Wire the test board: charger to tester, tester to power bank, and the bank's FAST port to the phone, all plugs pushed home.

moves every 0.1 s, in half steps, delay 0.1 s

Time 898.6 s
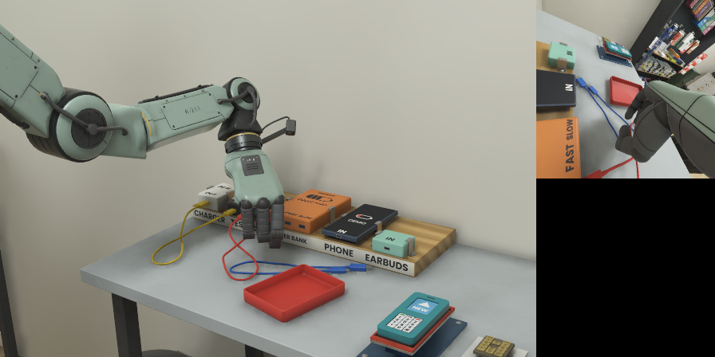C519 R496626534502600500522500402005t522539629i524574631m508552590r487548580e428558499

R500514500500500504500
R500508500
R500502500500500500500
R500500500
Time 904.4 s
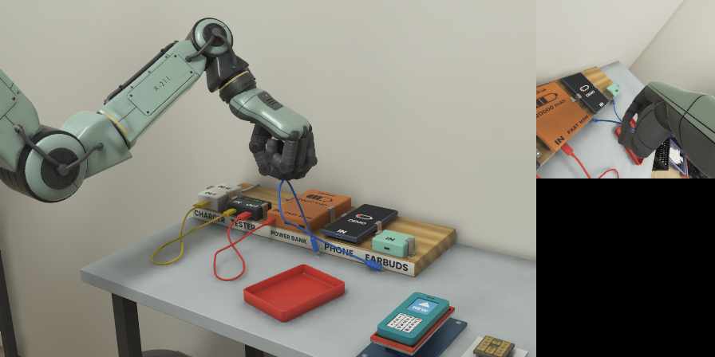C519 R504596537500600500591500459000t522548630i525562632m508554576r487552568e419570487

hold
hold
R500500500
hold
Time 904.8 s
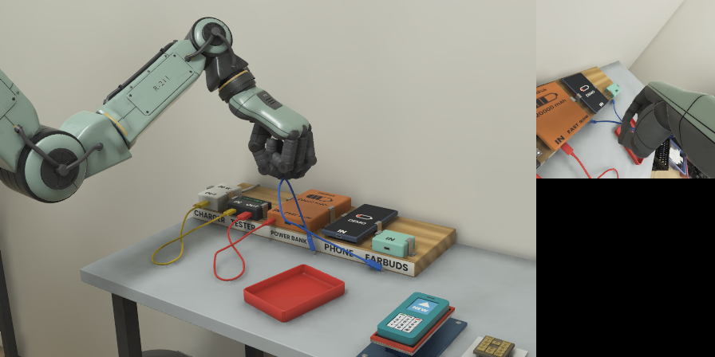C519 R504596537500600500591500459000t522548630i525562632m508554576r487552568e419570487

R497502503
R491504507502502501500
R481508514502506501500
R474512522500506500500
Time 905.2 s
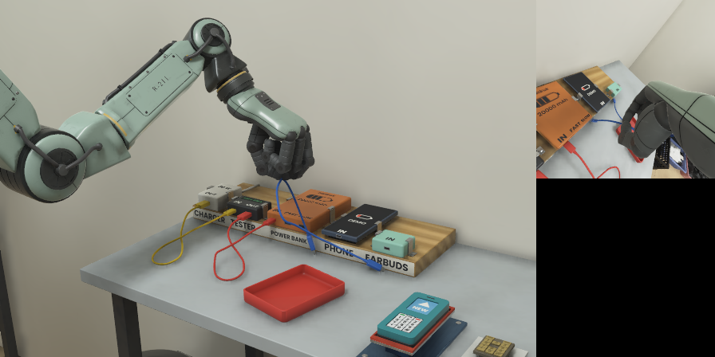C519 R501597539500600501590500457000t522548630i525562632m508554576r487552568e418570487

R467516528498508499500
R462520532500510500500
R456522534500512500500
R454524534499512502500
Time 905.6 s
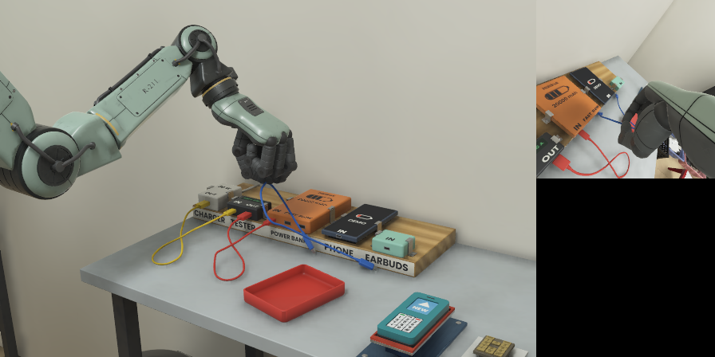C519 R493601545500600500587500450000t522548630i525562632m508554576r487552568e415569491

R460526519500510500500
R466530493500510500500
R478532470
R493526452
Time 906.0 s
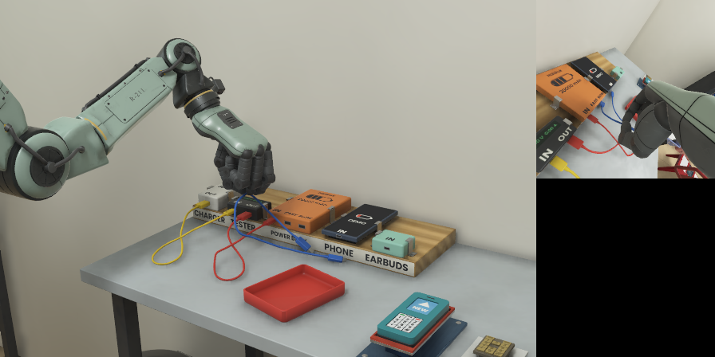C519 R486608545500600500583500444000t522548630i525562632m508554576r487552568e411572489

R501522442
R504520441
R503520443
R502522447
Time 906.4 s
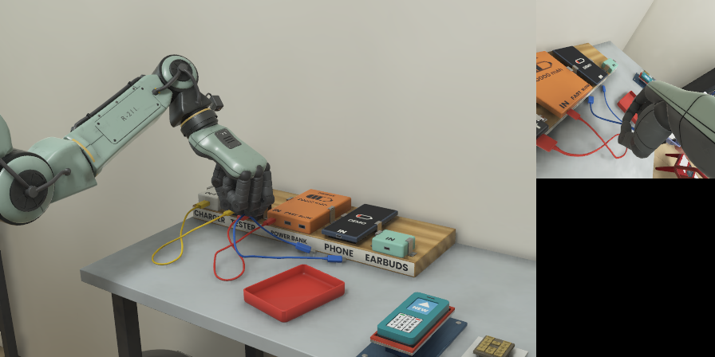C519 R486612532500600500583500445000t522548630i525562632m508554576r487552568e407577480

R497528447500502500500
R489532451500506500500
R482536458500510500500
R475540466498514499500
